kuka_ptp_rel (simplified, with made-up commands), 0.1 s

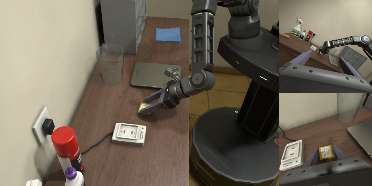R joints -10 61 14 86 87 -72 129, 653 -140 27, 46 -58 -67, -78 -62 0, 56. L joints -39 -34 -93 145 46 56 52, 362 231 210, 66 -75 -7, -70 -65 30, 110. Torso joints 544. Camera 1107 420 770, -44 -58 -68, -80 60 0

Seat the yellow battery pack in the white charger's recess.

R: PTP_REL {A1 0.10, A2 0.07, A3 -0.04, A4 -0.24, A5 -0.03, A6 0.11, A7 -0.20}
R: GRIP(46.1)
